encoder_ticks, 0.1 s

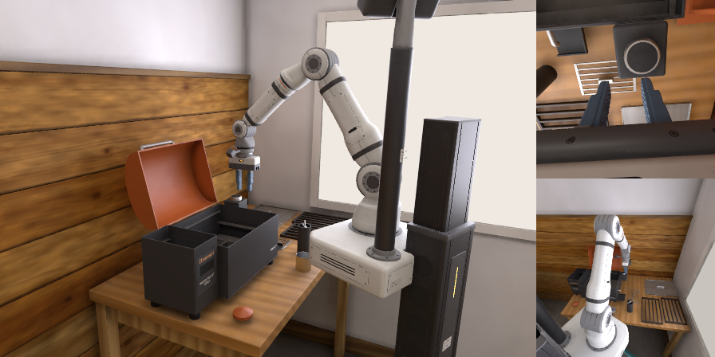R joints -18 27 106 0 48 -97, 547 155 244, -1 0 -100, 91 42 -1, 34. Torso joints 503. Base. Camera -636 1012 631, 75 -62 -23, -63 -77 2
1847,2356,3251,2049,2589,940,34,503,0,0,2048

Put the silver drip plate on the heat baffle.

1916,2394,3207,2041,2594,877,37,503,0,0,2048
